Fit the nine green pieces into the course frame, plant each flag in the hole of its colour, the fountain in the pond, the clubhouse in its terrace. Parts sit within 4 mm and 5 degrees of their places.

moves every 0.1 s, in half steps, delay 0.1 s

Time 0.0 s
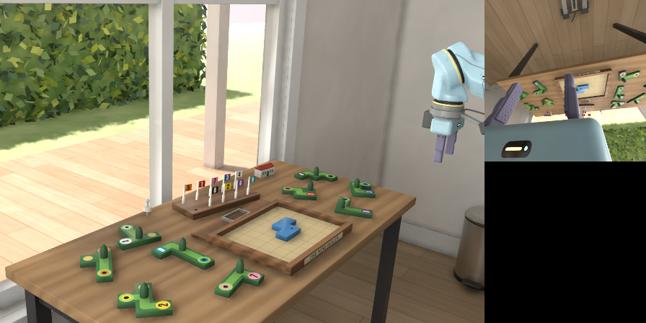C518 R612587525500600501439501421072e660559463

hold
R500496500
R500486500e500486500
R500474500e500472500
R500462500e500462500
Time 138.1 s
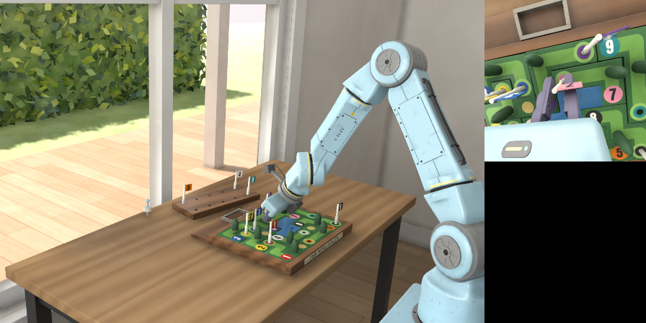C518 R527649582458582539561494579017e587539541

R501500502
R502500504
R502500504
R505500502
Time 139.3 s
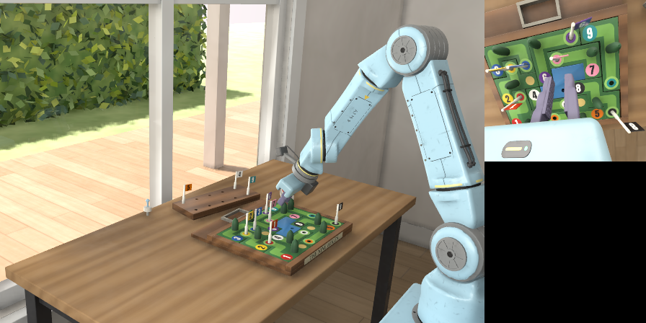C518 R536635580463587532559496580017e590529524

R502476530486498487500e475504491
R486502548482498484500e454526524
R474528557482498484500e442542547
R475540539489500490500e455540543
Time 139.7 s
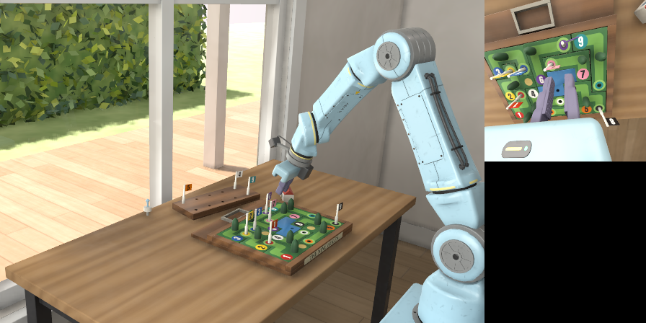C518 R534633588472594521558499582017e583531523

R482534519
R492520506500500500500
hold
hold
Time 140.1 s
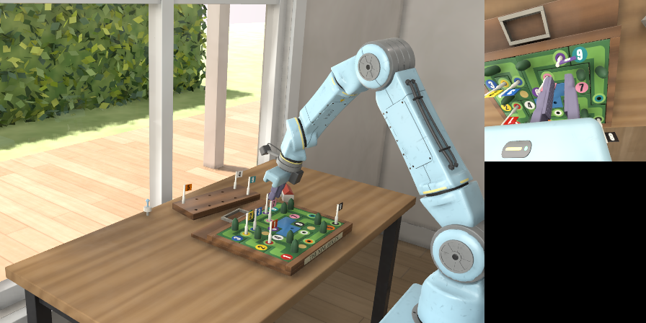C518 R531639592475595518558500582017e576537530

hold
R492522506
R483542512
R480550515
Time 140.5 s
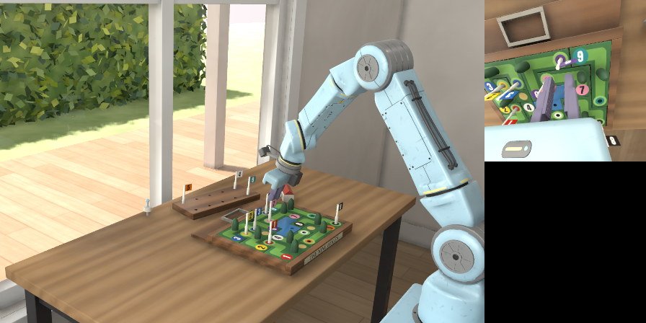C518 R530642593475595518558500582017e576538531

R485542511
R488524503
R492508497
R498500494
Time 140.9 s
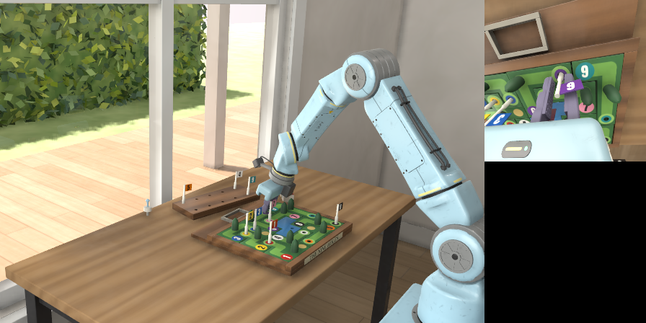C518 R527649595475595518558500582017e571543536

hold
hold
R500498500500500500491
hold
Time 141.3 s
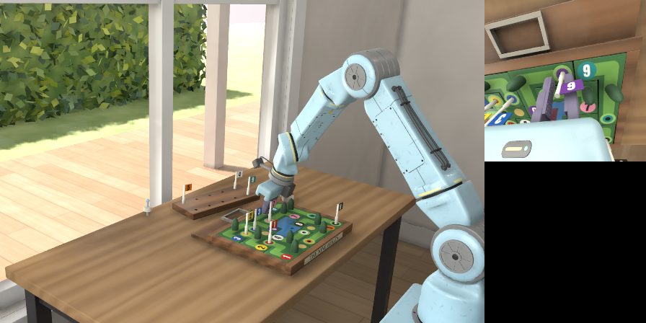C518 R527649594475595518558500582017e571543536

hold
R498500501500500500497
hold
hold
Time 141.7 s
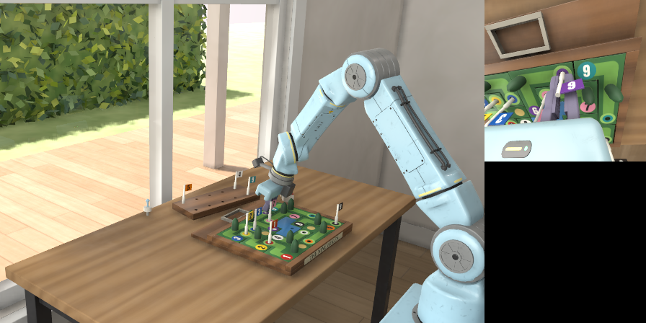C518 R527649594475595518558500582007e571543536

hold
R501498497504508498500
R501496497505518496500
R498494496507522495500
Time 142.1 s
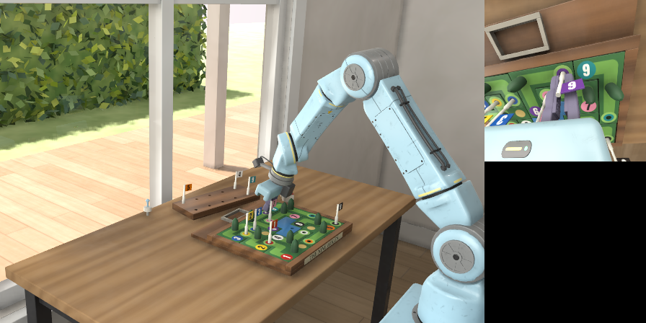C518 R527649594476595521561498579006e570543535

R499496498507520497500
R499498498506512498500
hold
hold
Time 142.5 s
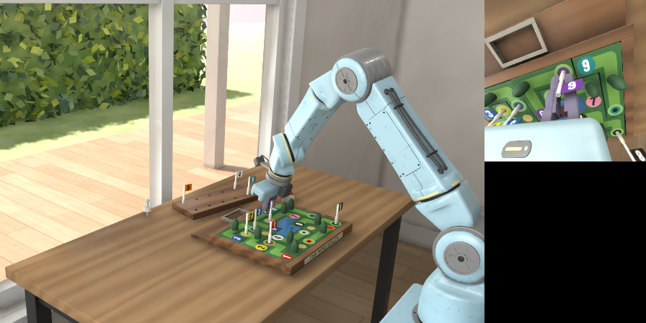C518 R526648594481594527570493571006e564543528

hold
R500504500
R500510500500500500511
hold
hold
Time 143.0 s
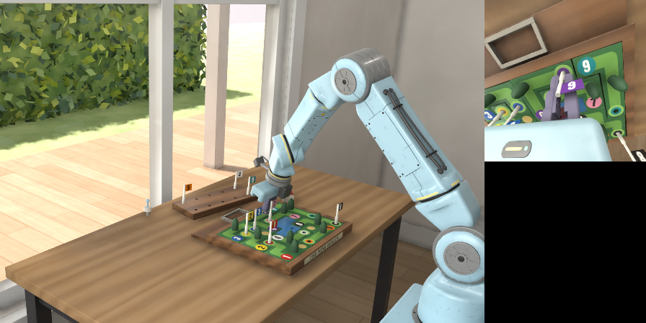C518 R526649594481594527570493571009e564544528

hold
hold
R501500502
hold
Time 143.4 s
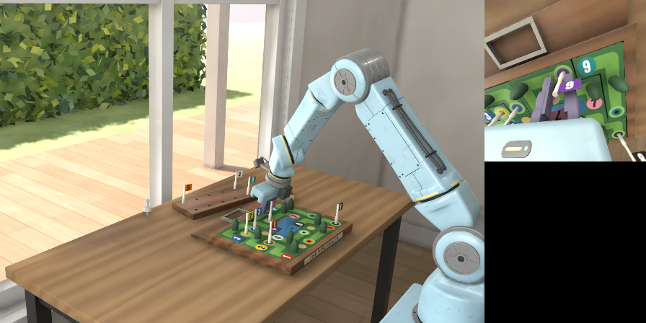C518 R526649594481594527570493571018e564544528

R503500503
R503498503
R506482498
R509462490
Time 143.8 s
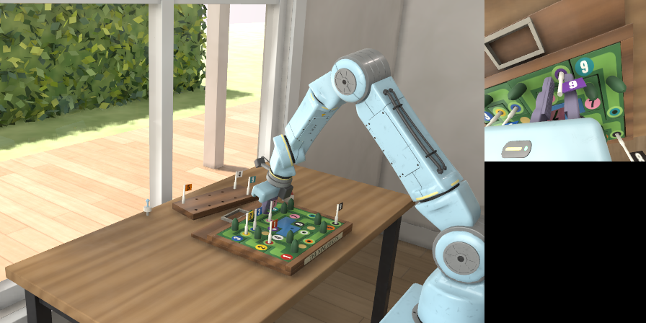C518 R527649594481594527570493571018e564544529

R515434480
R516420487500502500500
R500444530499504503500
R480484580497504503500
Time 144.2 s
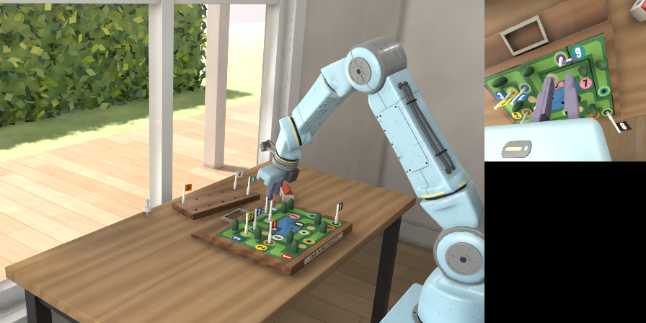C518 R530634592481594527570494571018e569537521

R472508608497504503500
R470512607498504505500e482556580
R471514606499506507500
R474516601501506506500
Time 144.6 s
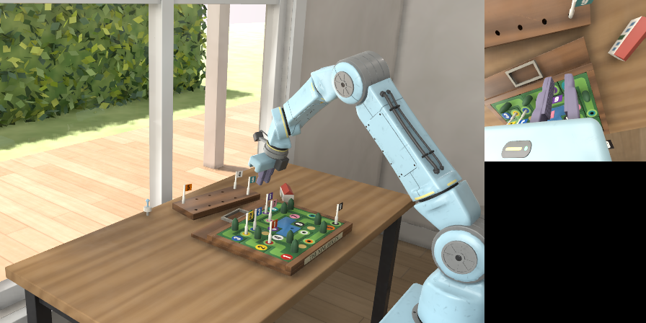C518 R524635614479594526573497568018e566546534

R474522576
R480528550499502503500
R489518524
R497506508501500502500
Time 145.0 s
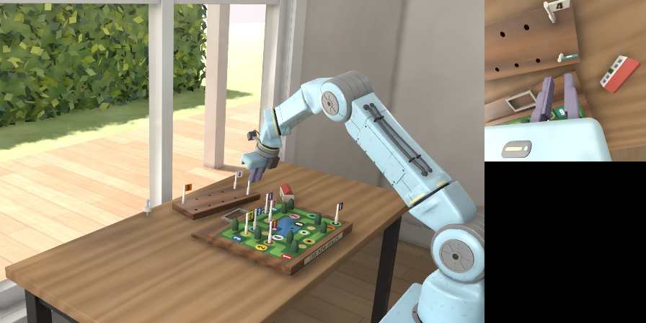C518 R520640629478594526575500566017e562558546

hold
hold
R493524509
R486544517
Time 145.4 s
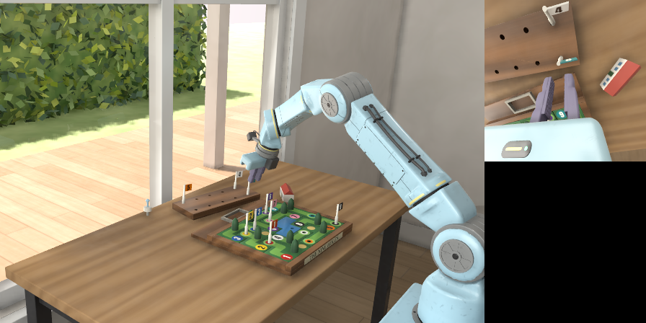C518 R519641629477594526575500566018e562559547

R484552518
R487542514
R490526507
R490510498
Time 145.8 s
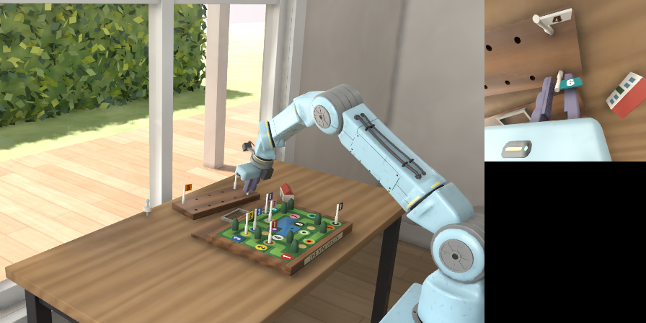C518 R516651633477594526575500566017e559567552

hold
hold
hold
R500500500500500500490
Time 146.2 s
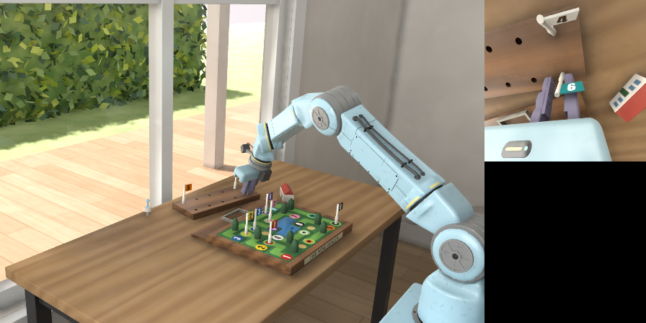C518 R515651632477594526575500566018e558568552

R500500500
hold
hold
R500490500
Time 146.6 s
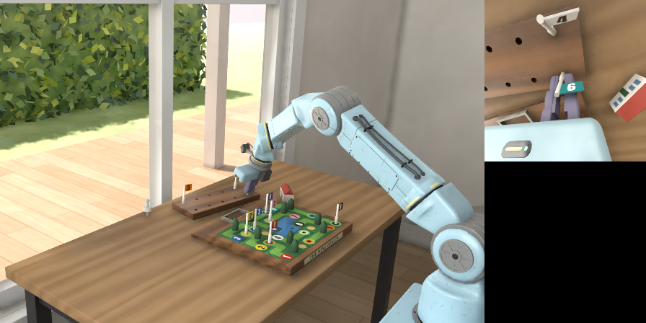C518 R515651632477594526575500566007e558568552

R500474500
R503452497
R509432492500498500500
R527426476502496499500
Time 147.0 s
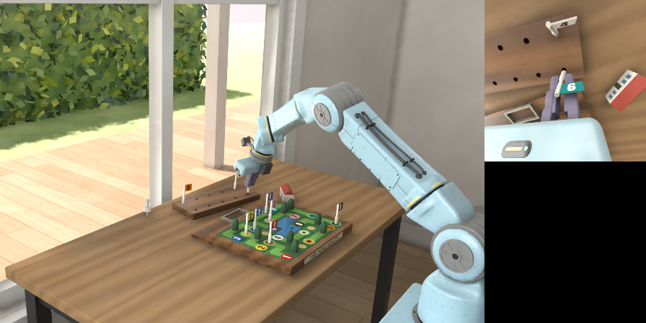C518 R516644632477594526575500566007e559565550

R547432458501494497500
R564450440501492497500e551418452
R576476433501490497500e558422453
R580498429501490497500e557432456
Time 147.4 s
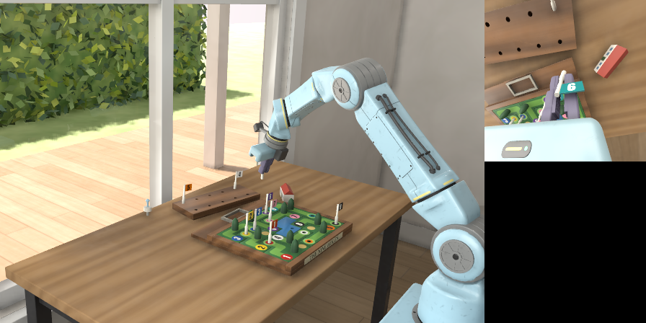C518 R527631621477594526571498570007e567550541

R580510427501490497500e557442460
R581516426503490497500e559450464
R580518427501490497500
R577524430501492497500
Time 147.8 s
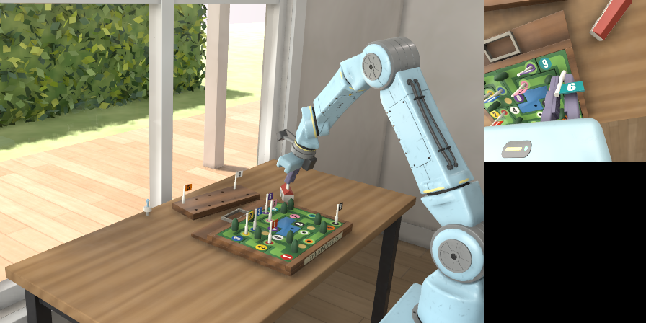C518 R542632607476593527566495575007e580537533

R572532434501492497500
R558540447501494497500
R534546472
R513540490500498500500
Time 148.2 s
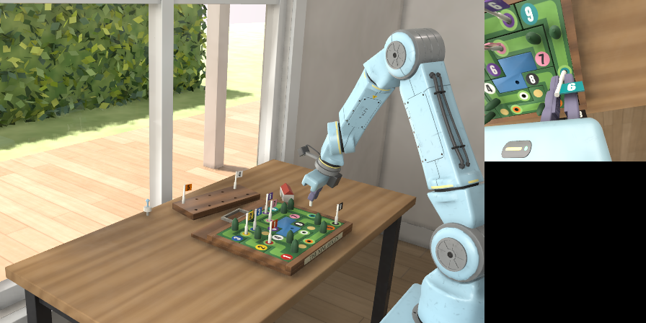C518 R558640592476593527561493579007e590531529

hold
hold
R500500500
R500502500
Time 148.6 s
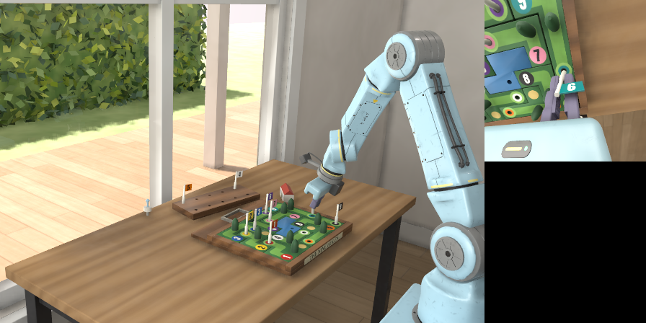C518 R559644592476593526560493579007e592532532

hold
hold
R500506500498500501500
R500508500
R500508500
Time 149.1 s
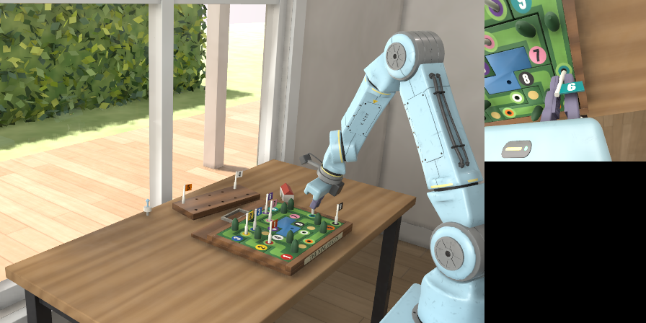C518 R559645592476593526560494579007e592532533

R499508498
R500510500
R500508500
hold
